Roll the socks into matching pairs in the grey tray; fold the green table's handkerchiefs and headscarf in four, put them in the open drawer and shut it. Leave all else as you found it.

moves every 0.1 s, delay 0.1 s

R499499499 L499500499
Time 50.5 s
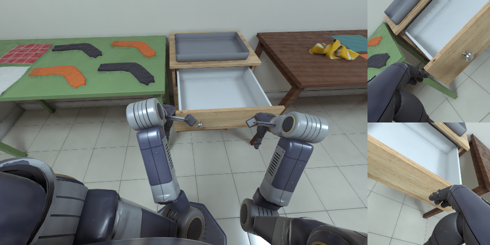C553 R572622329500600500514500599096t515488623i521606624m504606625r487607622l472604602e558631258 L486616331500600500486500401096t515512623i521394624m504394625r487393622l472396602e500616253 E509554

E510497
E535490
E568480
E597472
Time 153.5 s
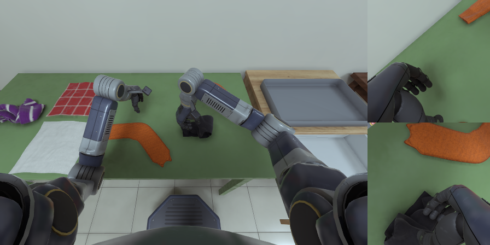C555 R512636340552585508416553487028t515525624i521568626m504569625r487569621l472571609e571598307 L448628361500600500501500400053t515487625i521419626m504419625r487419622l473417609e423621276 E500556

R506490499498500516500
R508491500498500516500
R509491500498500515500
R510492500498500515500
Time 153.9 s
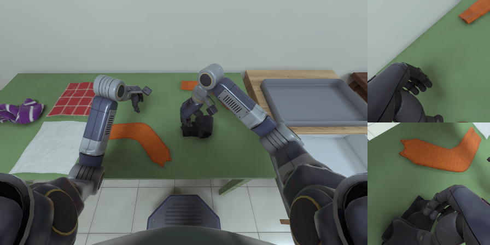C555 R513632340530595505406530486028t515525624i521568626m504569625r487569621l472571609e578603301 L448628361500600500501500400053t515487625i521419626m504419625r487419622l473417609e423621276 E500556

R511493500498500514500
R512494500498500512500
R511495499498500511500
R509496499498500509500
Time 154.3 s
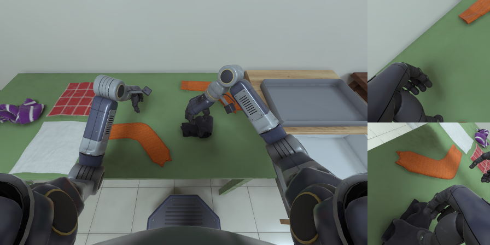C555 R517629341509600502402509485028t515525624i521568626m504569625r487569621l472571609e582608294 L448628361500600500501500400053t515487625i521419626m504419625r487419622l473417609e422621276 E500556

R505498500499500505500
hold
R500500499
hold
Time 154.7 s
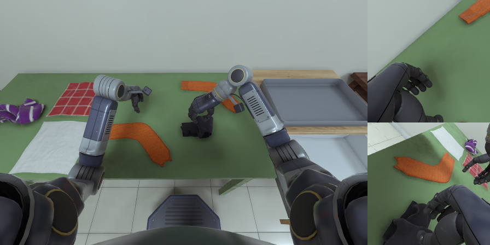C555 R519628341500600500401500485028t515525624i521568626m504569625r487569621l472571609e584610292 L448628361500600500501500400053t515487625i521419626m504419625r487419622l473417609e422621276 E500556

R501500499500500500500t500496500i500504500m500504500r500504500l500505500 L499499499
R505500499500501502500t500487500i500513500m500513500r500512500l501512500 L495498497
R509501500500502504500t500484500i500516500m500516500r500513500l501514500 L490497494
R511502501500503505500t500487500r500512500 L486497492
R512502502500504506500r500507500 L483497492
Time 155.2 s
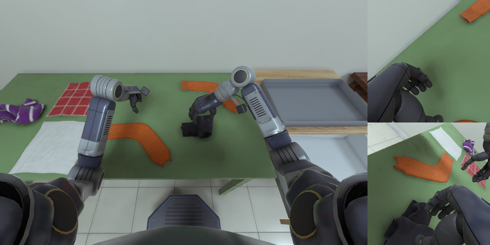C555 R521629341497600500401497486050t515515624i521580626m504580625r487579622l473582609e584611290 L446627360500600500501500400053t515487625i521419626m504419625r487419622l473417609e422621275 E500556

R513503502499504507500i500502500l500502500 L482496492
R513504502499504508500l500502500e505506487 L481496491
R512506501500504508500l500502500 L480496490
R511507500500505508500 L480496490
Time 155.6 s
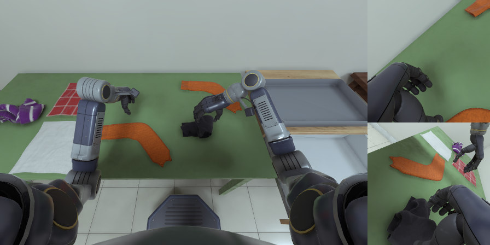C555 R526630342486599499401486493062t515508624i521585626m504585625r487586622l473587609e586614284 L437626356500600500501500400053t515487625i521419626m504419625r487419622l473417609e421622272 E500556

R508507500499505508500 L478496490
R505507500499504508500 L477495490
R502508500500503506500 L477495490
R501509499500502503500 L478495490
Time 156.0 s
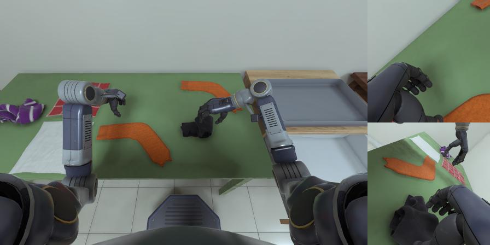C555 R529633343473596500404473500063t515508624i521585626m504585625r487586622l473588609e585618278 L428624352500600500501500400053t515487625i521419626m504419625r487419622l473417609e419623268 E500556

R501510499500502502500 L479496490
R500511499500502502500 L479496490
R500512499 L479496490
R501512499500501501500 L480496491e492498494
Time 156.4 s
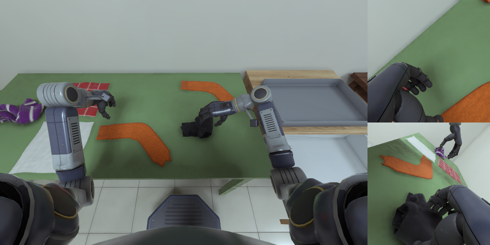C555 R529638343469595501405469503063t515508624i521585626m504585625r487586622l473588609e584621274 L418622348500600500501500400053t515487625i521419626m504419625r487419622l473417609e417623266 E500556

R501512499501502502500 L482496491
R500511499 L484496492
R500510499500501501500 L486497493
R500509499500501501500 L488497494
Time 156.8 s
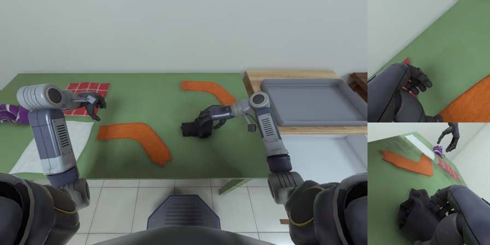C555 R529644343467594502406467505063t515508624i521585626m504585625r487586622l473588609e582623272 L410621344500600500501500400053t515487625i521419626m504419625r487419622l473417609e415622263 E500556

R501505499 L493498496
R501501499500500501500 L499499498501500500500
hold
hold
